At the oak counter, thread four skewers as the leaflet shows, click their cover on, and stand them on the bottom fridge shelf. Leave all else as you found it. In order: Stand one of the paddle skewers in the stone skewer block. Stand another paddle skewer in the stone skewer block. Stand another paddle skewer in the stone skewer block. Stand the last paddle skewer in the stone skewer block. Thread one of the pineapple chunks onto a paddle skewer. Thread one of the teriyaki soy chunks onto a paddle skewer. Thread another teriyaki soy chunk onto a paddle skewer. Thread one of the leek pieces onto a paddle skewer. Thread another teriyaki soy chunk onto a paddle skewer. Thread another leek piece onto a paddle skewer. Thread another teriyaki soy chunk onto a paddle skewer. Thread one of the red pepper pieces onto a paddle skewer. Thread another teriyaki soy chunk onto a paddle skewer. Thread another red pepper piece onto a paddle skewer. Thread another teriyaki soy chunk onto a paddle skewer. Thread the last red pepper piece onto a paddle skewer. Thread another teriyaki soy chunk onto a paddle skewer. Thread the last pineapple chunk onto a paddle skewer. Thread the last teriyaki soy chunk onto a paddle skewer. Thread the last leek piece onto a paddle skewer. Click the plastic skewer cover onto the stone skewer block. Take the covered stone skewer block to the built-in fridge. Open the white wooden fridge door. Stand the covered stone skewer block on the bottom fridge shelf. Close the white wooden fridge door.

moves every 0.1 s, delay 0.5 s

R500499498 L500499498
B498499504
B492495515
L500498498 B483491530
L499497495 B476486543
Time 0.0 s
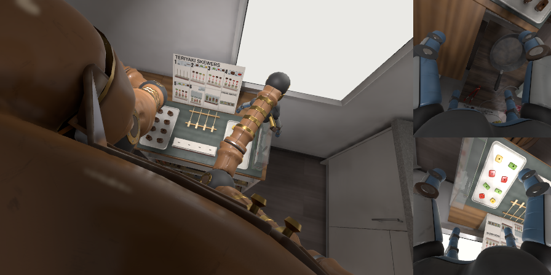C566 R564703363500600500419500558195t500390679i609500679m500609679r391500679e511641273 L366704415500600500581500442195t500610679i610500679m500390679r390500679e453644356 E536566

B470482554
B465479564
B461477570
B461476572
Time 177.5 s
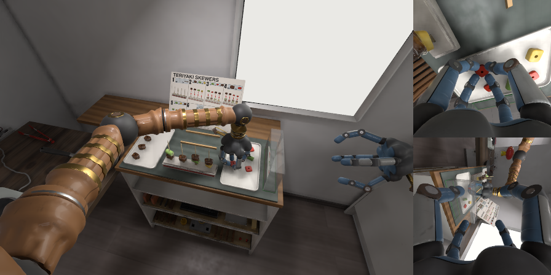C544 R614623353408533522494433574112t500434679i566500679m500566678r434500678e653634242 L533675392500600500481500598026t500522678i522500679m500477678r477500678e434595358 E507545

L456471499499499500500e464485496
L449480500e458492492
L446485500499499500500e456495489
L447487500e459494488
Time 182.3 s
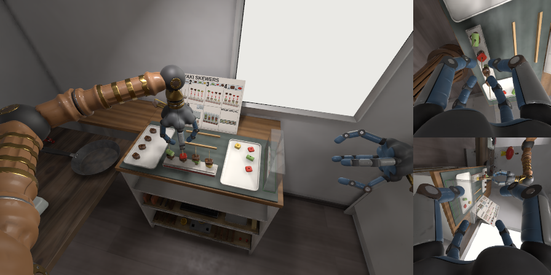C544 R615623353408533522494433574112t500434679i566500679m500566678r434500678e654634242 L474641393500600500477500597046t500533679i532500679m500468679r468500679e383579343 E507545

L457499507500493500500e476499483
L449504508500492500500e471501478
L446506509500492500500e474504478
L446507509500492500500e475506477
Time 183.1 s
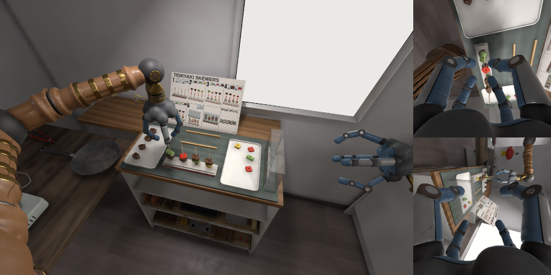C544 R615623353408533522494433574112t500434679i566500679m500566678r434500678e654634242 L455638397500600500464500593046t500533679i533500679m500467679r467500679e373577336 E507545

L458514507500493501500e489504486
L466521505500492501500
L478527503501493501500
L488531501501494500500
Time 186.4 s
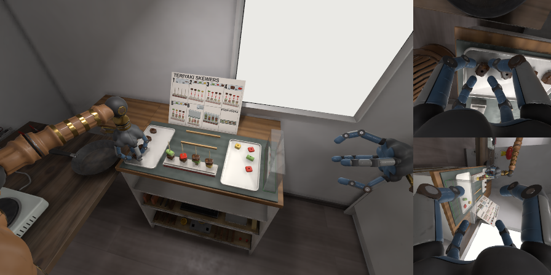C544 R615623353408533522494433574112t500434679i566500679m500566678r434500678e654634243 L414678404500600500435500576046t500533679i533500679m500467679r467500679e359599315 E507545

hold
Lt500494500i494500500m500506500r505500500
Lt500489500i489500500m500511500r511500500
Lt500488500i488500500m500512500r512500500
Lt500496500i487500500m500503500r512500500
Lt500501498i496500499m500500498r513500499
Lt500493496i494500496m500510495r504500497
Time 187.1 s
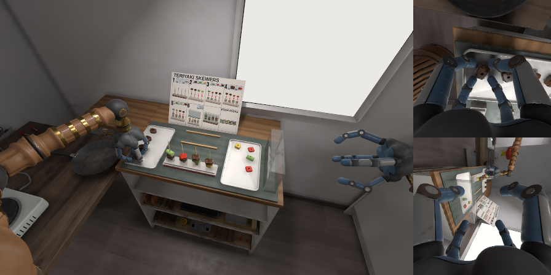C544 R615623353408533522494433574112t500434679i566500679m500566678r434500678e654634243 L413680404500600500435500576046t500533679i533500679m500467679r467500679e359600315 E507545

Lt500489495i490500493m500515493r508500493
L499501499t500487496i485500492m499518493r510500492
Lm500517493r511499493
hold
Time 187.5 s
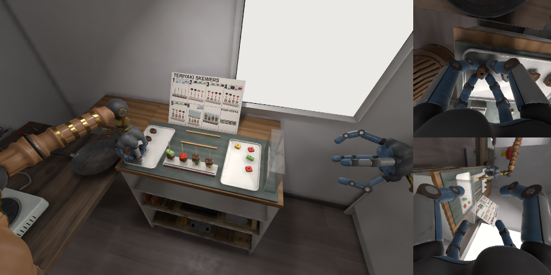C544 R615623354408533522494433574112t500434679i566500679m500566678r434500678e654634243 L413680404500600500435500576036t500527681i524500681m500472681r476500680e359600315 E507545

L500496499t500489495i487501493e501495504
L500488499
L499476499500499500500
L499465499
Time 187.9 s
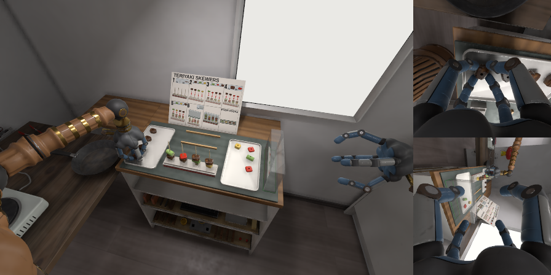C544 R615623354408533522494433574112t500434679i566500679m500566678r434500678e654634243 L413680404500600500435500576034t500526680i524500679m500472680r477501679e359600315 E507545

L501456499500498500500
L502449499500497500500e497475506
L509449497499497500500i486502493m502517493r511497494e500472510
L521453495499497500500e505476514
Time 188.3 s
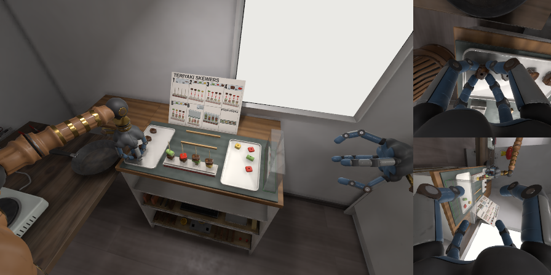C544 R615623353408533522494433574112t500434679i566500679m500566678r434500678e654634243 L414678404500600500435500576034t500525680i523499679m500472680r477501679e359598315 E507545

L534462493499497500500e511483518
L544474492499497500500e516491521
L551483490499498499500e520494524
L552486489500498499500
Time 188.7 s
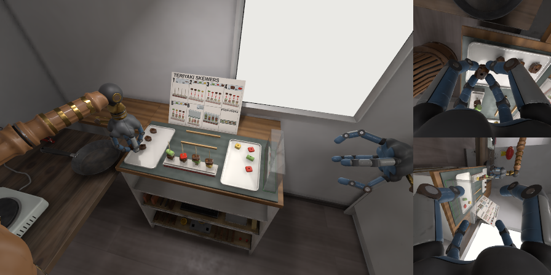C544 R615623353408533522494433574112t500434679i566500679m500566678r434500678e654634243 L414660404500600501433499574034t500525680i523499679m499472680r477501679e357590316 E507545

L552486489500497500500
L551487489
L547489490500498500500e526494524
L542490491500498499500e524493521
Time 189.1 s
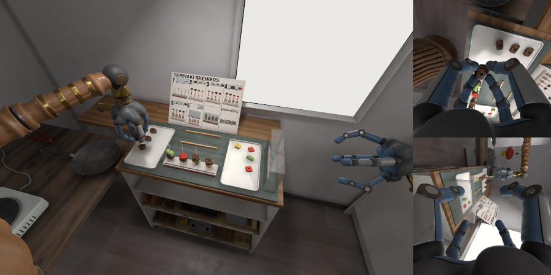C544 R615623354408533522494433574112t500434679i566500679m500566678r434500678e654634243 L428643402499600500429499571034t500525680i524500680m500472680r477500678e360582322 E507545

L537491492499498499500
L531492493499498499500
L524493494
L518495495t500490495i486502492r511497494
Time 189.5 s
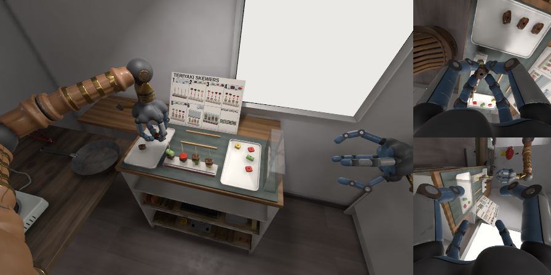C544 R615623353408533522494433574112t500434679i566500679m500566678r434500678e654634243 L451637397499600500427499568034t500525680i524500680m500472680r477500678e370580333 E507545

L513496496500499499500
L508497498
hold
L500499499
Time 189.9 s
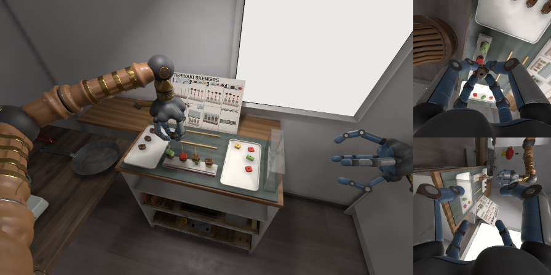C544 R615623353408533522494433574112t500434679i566500679m500566678r434500678e654634242 L467633395499600500425500566034t500525680i524500680m500472680r477500678e379577341 E507545

hold
Lr510497495
hold
hold
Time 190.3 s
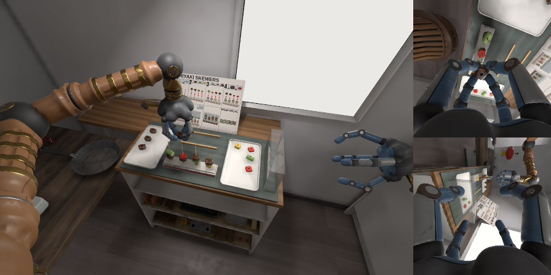C544 R615623353408533522494433574112t500434679i566500679m500566678r434500678e654634242 L474632393500600500424500565034t500525680i524500679m500471680r478499678e383577344 E507545

hold
hold
L498500499
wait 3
L498506499
L498512500
L498514500e501504500
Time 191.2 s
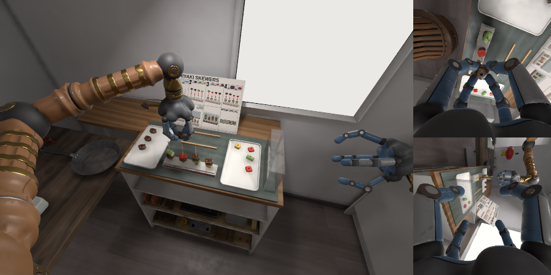C544 R615623353408533522494433574112t500434679i566500679m500566678r434500678e654634242 L474632393500600500424500565034t500525680i524500679m500471680r477499678e383577344 E507545

L498513500e501504500
L498510499501500501500
L499509499
L499508499
L499509499t500491496i485502492m501518492r510496495
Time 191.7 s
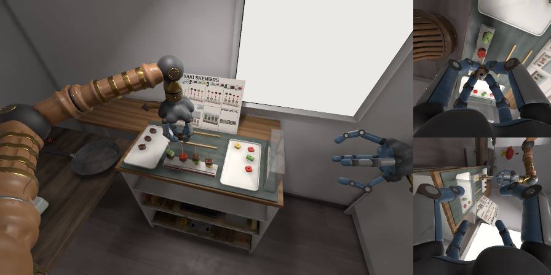C544 R615623353408533522494433574112t500434679i566500679m500566678r434500678e654634242 L474635394500600500424500565034t500525680i524500679m500471680r477499678e383579344 E507545

L499509499
L499511499
L499517498
L499522498
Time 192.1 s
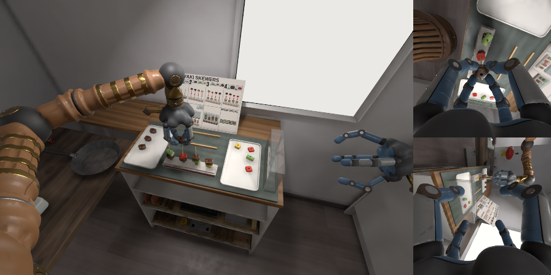C544 R615623353408533522494433574112t500434679i566500679m500566678r434500678e654634242 L474640394499600500424499565034t500525680i524500679m500471680r477499678e383581343 E507545

L498525498e500514497
L498526498e500512497
L499522498
L499516498
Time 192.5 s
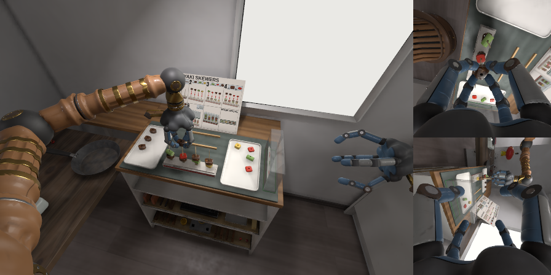C544 R615623353408533522494433574112t500434679i566500679m500566678r434500678e654634242 L474644394499600500424499565034t500525680i524500679m501471680r477499679e383583343 E507545

L499511498
L498506499
hold
L499500499
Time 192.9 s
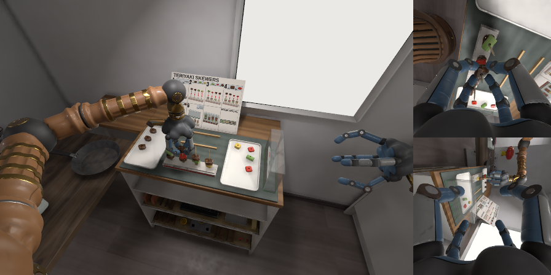C544 R615623353408533522494433574112t500434679i566500679m500566678r434500678e654634242 L474655393499600500424500565034t500525680i524500679m501471680r477499679e383589341 E507545

hold
hold
Lt500493497i488501494m501514494r507497496
Lt500498499i496500498m500505498r502499499
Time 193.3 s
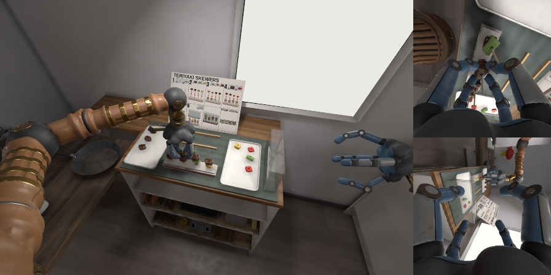C544 R615623353408533522494433574112t500434679i566500679m500566678r434500678e654634242 L474661393499600500424499565034t500525680i524500679m501471680r477499679e383592341 E507545

Lt500501500i501500500m500499500r499500500
L499498499t500501500i501500500m500499500r499500500
Lt500502500i502500500m500498500r498500500
Lt500502500i502500500m500498500r498500500
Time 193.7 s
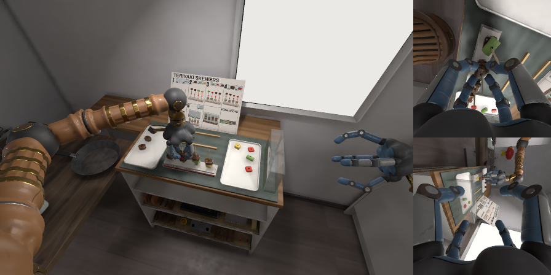C544 R615623353408533522494433574112t500434679i566500679m500566678r434500678e654634242 L474661393499600500424499565034t500525680i524500679m501471680r477499679e383592341 E507545

Lt500505499i506500499m500495499r494500500
Lt500505499i506500499m500497499r493500500
Lt500503499m500499498r494501500
Lm500501499
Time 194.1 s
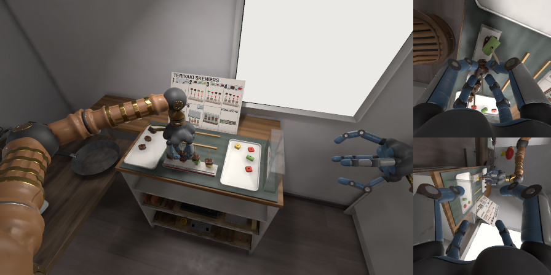C544 R615623353408533522494433574112t500434679i566500679m500566678r434500678e654634242 L474661393499600500424499565039t500527680i526499680m501469681r475499679e383592341 E507545

L499498499
L499491499
L499481499
L499469499
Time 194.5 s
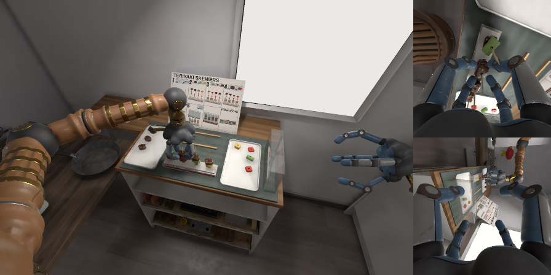C544 R615623353408533522494433574112t500434679i566500679m500566678r434500678e654634242 L474661393499600500424499565046t500532679i531499679m501466680r470499679e383592341 E507545

L499461499m499501500e501478506
L501454499500502500500e502474507
L508453499499504499500e509476510
L526471497499505500500e522484516
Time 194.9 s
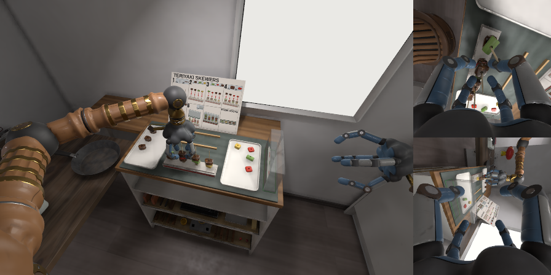C544 R615623353408533522494433574112t500434679i566500679m500566678r434500678e654634242 L474658393499600500424499565046t500532679i532499679m501467679r468500679e383592341 E507545

L543493496500506500500e535494521
L553505495500507500500e542501522
L554506494500507500500e546502521
L553506494500507500500e547501519
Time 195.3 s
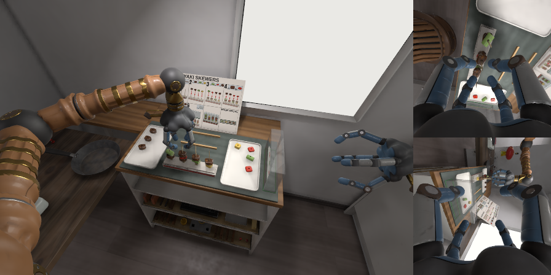C544 R615623353408533522494433574112t500434679i566500679m500566678r434500678e654634242 L474640393500600501425499566045t500532679i532499679m500468679r468500679e383582343 E507545

L552506494500507499500e546502516
L552505494500507499500e548503514
L552505494501506499500e549501512
L551506495501506499500
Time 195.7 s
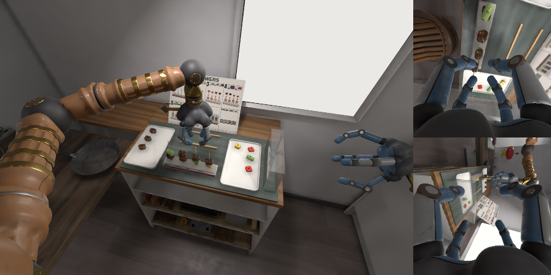C544 R615623353408533522494433574112t500434679i566500679m500566678r434500678e654634242 L494637392500600500432500573045t500532679i532499679m500468679r468500679e395578351 E507545

L550505495501507499500
L548506495501507499500
L545508495501506499500e544502502
L538515495501506499500e538504500
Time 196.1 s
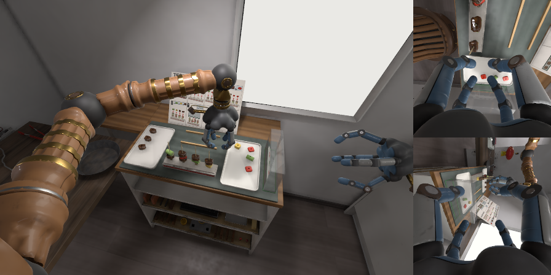C544 R615623353408533522494433574112t500434679i566500679m500566678r434500678e653634242 L517640390499600499440500580045t500532679i532499679m500468679r468500679e416578358 E507545

L529522497501506499500e530510498
L517528498501505499500e519515497
L507531499501505499500e509516497
L501531499500505499500e505517497
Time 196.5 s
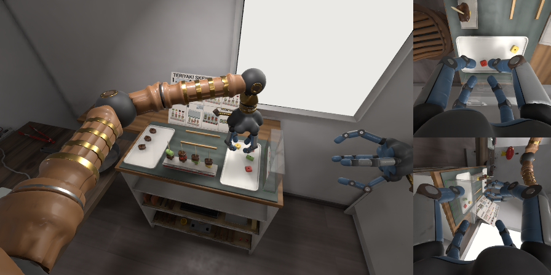C544 R614623353408533522494433574112t500434679i566500679m500566678r434500678e653634242 L539643389499600500448500586045t500532679i532499679m500468679r468500679e436579362 E507545

L498527500500504499500e502516497
L498524499e501513497
L499522499501502500500e503511497
L499517499e505508498
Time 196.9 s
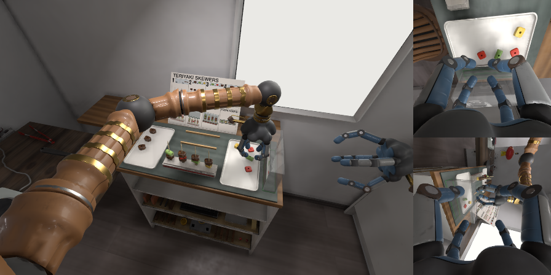C544 R614624353408533522494433574112t500434679i566500679m500566678r434500678e653634242 L551654388499600500456500590045t500532679i532499679m500468679r468500679e449583361 E507545

L499515499
L498511499
L498508499
L499504499
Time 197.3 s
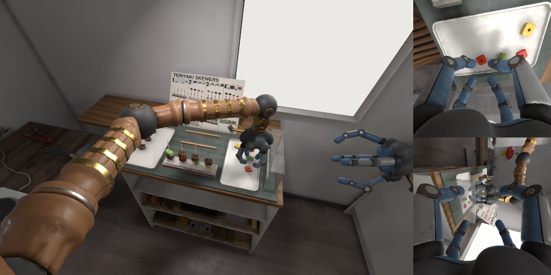C544 R614623353408533522494433574112t500434679i566500679m500566678r434500678e653634242 L551666388500600500461500592045t500532679i532499679m500468679r468500679e450589360 E507545

L499502499
hold
L499500499
hold
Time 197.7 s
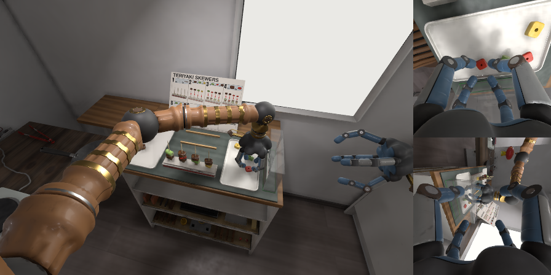C544 R614623353408533522494433574112t500434679i566500679m500566678r434500678e653634242 L551672388499600500461500592045t500532679i532499679m500468679r468500679e451592359 E507545

hold
L499506498t500497500i498501500m500503500r503500500
L498513497t500498499i498501499m500502499r502500499
L498515498t500495498i493500497m500507497r507500497
L498512499t500497500i496500500m500503500r503500500
L499508499t500499500i498500500m500503500r502500500
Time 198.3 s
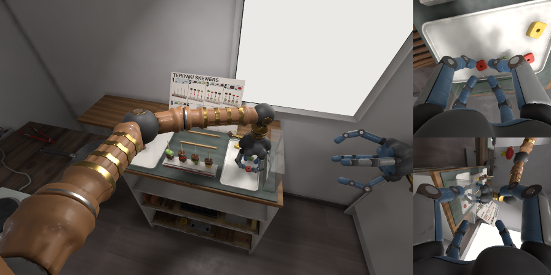C544 R614623353408533522494433574112t500434679i566500679m500566678r434500678e653634242 L551673388499600500461500592045t500532679i532499679m500468679r468500679e451593359 E507545

L499505499t500497499i496500498m500505498r505500498
L499502499t500501500i501500500m500499500r499500500
Lt500498499i497500499m500503499r503500499
Lt500496499i494500498m500505498r505500498
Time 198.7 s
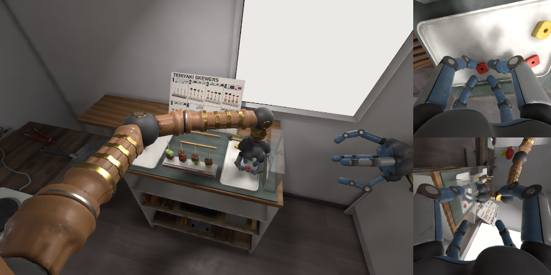C544 R614623353408533522494433574112t500434679i566500679m500566678r434500678e653634242 L551679387499600500461500592037t500529678i528500677m500472677r472500677e451597358 E507545

Lt500494498i491500496m500509496r509500496
Lt500498500i496500499m500504499r504500499
Li499500500m500501500r502500500
hold
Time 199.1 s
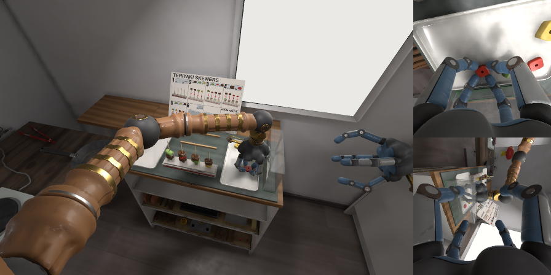C544 R614623353408533522494433574112t500434679i566500679m500566678r434500678e653634242 L551681387499600500461500592031t500526677i526500676m500475677r475500677e451597358 E507545

Lr502500499
Li498500499
L496500500
L493500501
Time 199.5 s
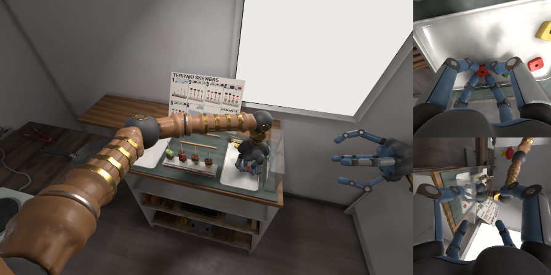C544 R614623353408533522494433574112t500434679i566500679m500566678r434500678e653634242 L551681387499600500461499592027t500524677i523500676m499478676r477500676e451597358 E507545

L492500501t500498499i497500499m501503499r503500499
L493500501
L495500500
hold
hold
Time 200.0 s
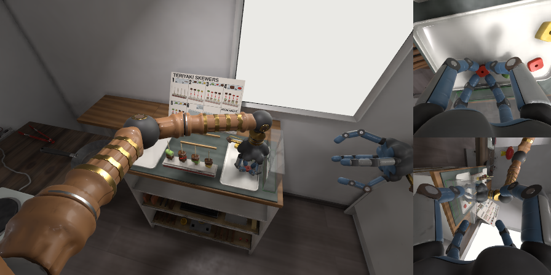C544 R614623353408533522494433574112t500434679i566500679m500566678r434500678e653634242 L550681388499600500461500592028t500524677i523500676m499477677r477500677e451597358 E507545

Lr503499499
Lt500499500i498501500m500502499
Li499500500m500501500r501500500
L499499499500501500500
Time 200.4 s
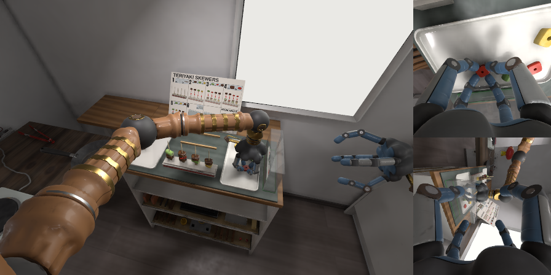C544 R614623353408533522494433574112t500434679i566500679m500566678r434500678e653634242 L548681388500600500461500592027t500524677i523500676m500477677r477500677e449598358 E507545

L499498499500502499500m500501500e503497501
L499496499500503499500
L499494499500505500500
L499493499500505500500
L500493499500504500500
L499494499500503500500
L499496499500503500500t500499499i499500499m500502499
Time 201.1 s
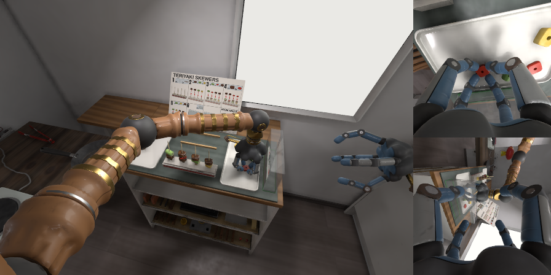C544 R614623353408533522494433574112t500434679i566500679m500566678r434500678e653634242 L548680388500600500463500593028t500524677i523500677m499477677r476500677e448597358 E507545

Lr502500499
L499498499
Li498500499
Lm500503498
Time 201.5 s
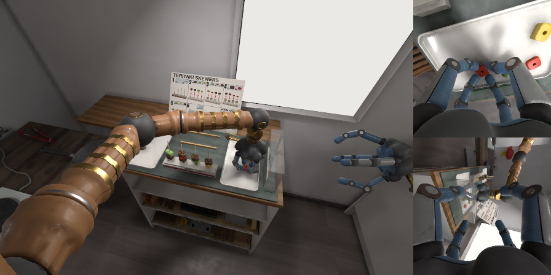C544 R614623353408533522494433574112t500434679i566500679m500566678r434500678e653634242 L548678388500600500469500595028t500524677i523500677m499477677r476500677e448596359 E507545

hold
Lt500498499r503500498
Lt500500501i500500501m500499501r500500499
Lt500502502i503500502m500496503r497500502
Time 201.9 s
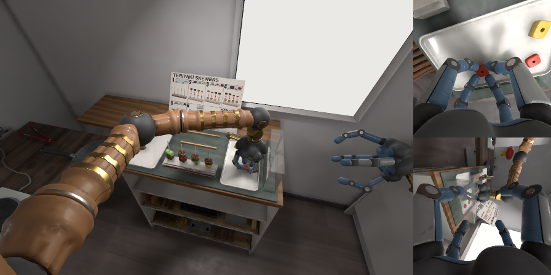C544 R614623353408533522494433574112t500434679i566500679m500566678r434500678e653634242 L548677388500600500471500596028t500524677i523500677m499477677r476500677e448595359 E507545

Lt500504502i504500502m500495503r495500503
L499499500500501500500i504500502m500495502
L499500500500503500500r497500501
L499502500500504500500
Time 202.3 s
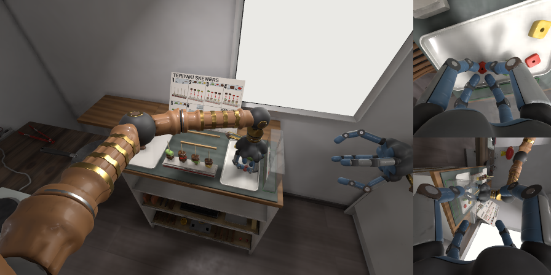C544 R614623353408533522494433574112t500434679i566500679m500566678r434500678e653634242 L548677388500600500471500596024t500523676i522500676m499479676r479500676e448595359 E507545

L498505499500503500500
L498507499501502500500
L499506499
L499504499
L499502499500500499500
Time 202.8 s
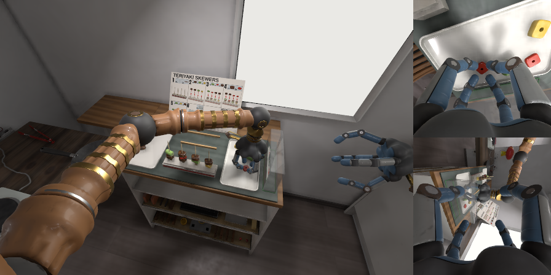C544 R614623353408533522494433574112t500434679i566500679m500566678r434500678e653634242 L548677388500600500473500596033t500526678i526500678m499474679r474500678e448595359 E507545

Li501500500
L499501499500500500500m501499500
hold
Lt500498500i498500500m501502500r502500500
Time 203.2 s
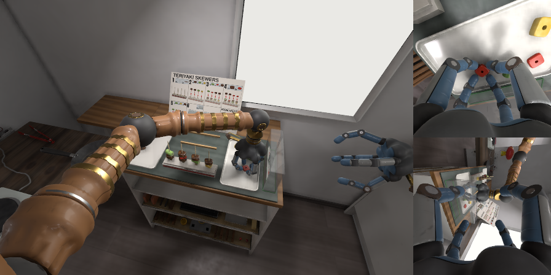C544 R614623353408533522494433574112t500434679i566500679m500566678r434500678e653634242 L548680388499600500477500597034t500527678i526500679m499473679r473500679e449596358 E507545

Lt500493501i492500501m500508501r507500501
L498500499t500489501i489500501m500511501r511500501
Lt500488500i488500500m500512500r512500500
Lt500498498i497500497m500503497r503500497
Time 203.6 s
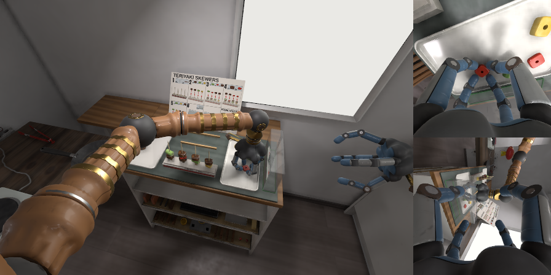C544 R614623353408533522494433574112t500434679i566500679m500566678r434500678e653634243 L548680388500600500477500597034t500526678i527500678m500473678r473500678e449597359 E507545

Lt500497495i494501494m500506494r506500494
hold
L499501499
Li495500497
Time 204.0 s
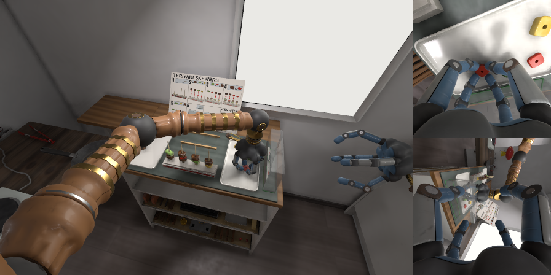C544 R614623353408533522494433574112t500434679i566500679m500566678r434500678e653634243 L548680388500600500477500597026t500522680i522500680m500477680r477500680e449596359 E507545

Lt500497499i496500498m500504498r504500498
Lt500499500i499500500m500501500r501500500
Lt500501500i501500500m500499500r499500500
Li501500500m500499500r499500500
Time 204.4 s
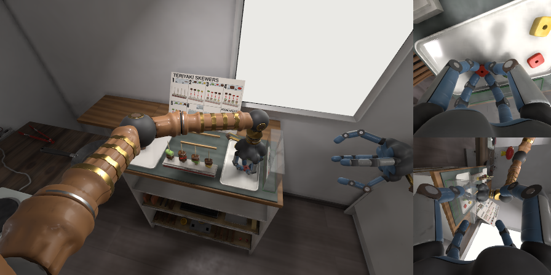C544 R614623353408533522494433574112t500434679i566500679m500566678r434500678e653634242 L548680388500600500477500597025t500522679i522500679m500477679r477500679e448597358 E507545

Lt500502500i502500500m500498500r498500500
Lt500503500i502500500m500497500r497500500
Li503500500
hold
Lt500502500m500498500r498500500
L499501499
L499502499m500498500r498500500
hold
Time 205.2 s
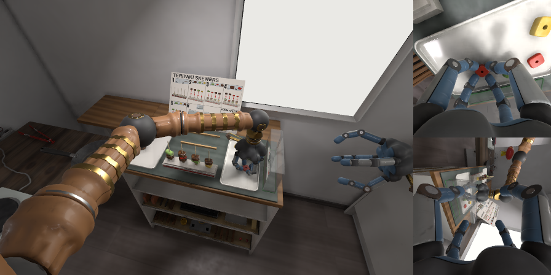C544 R614623353408533522494433574112t500434679i566500679m500566678r434500678e653634242 L548680388500600500477500597031t500525678i524500678m500475678r475500678e449597358 E507545

hold
Li499500500m500500501r500500501
Lt500498499i495500498m500504498r504500498
hold
Lm500504498r504500498
Lt500499500
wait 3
